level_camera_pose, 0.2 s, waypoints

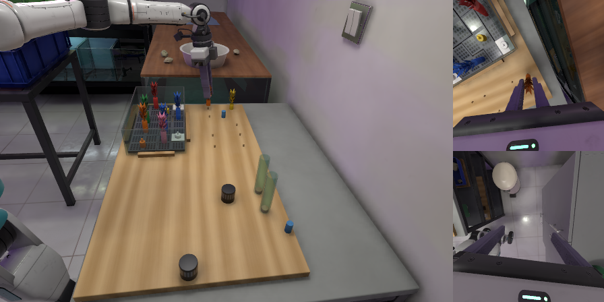R -98 253 -206, 0 100 0, -8 0 -100, 128. L -42 402 899, 14 99 -3, 21 0 98, 22. Base. Camera 486, 4 59 80, 100 -6 0
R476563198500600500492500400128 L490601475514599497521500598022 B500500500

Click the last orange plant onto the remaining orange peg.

L489591475514599497521500598000
